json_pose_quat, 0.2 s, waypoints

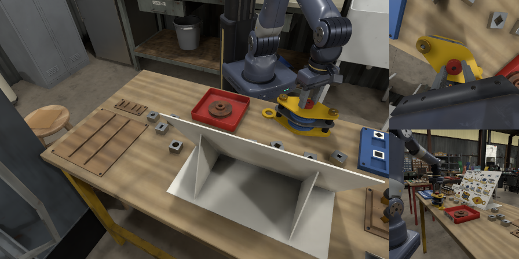R 469 -95 102, 0 0 -100, 0 -100 0, 36. Camera 916 -630 607, -67 22 -70, 36 93 -6
{"arm": {"position": [0.469, -0.095, 0.102], "rotation": [0.002, 1.000, 0.000, 0.002], "gripper": 0.036}}

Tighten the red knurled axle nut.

{"arm": {"position": [0.470, -0.095, 0.102], "rotation": [0.004, 0.998, 0.055, 0.002], "gripper": 0.000}}
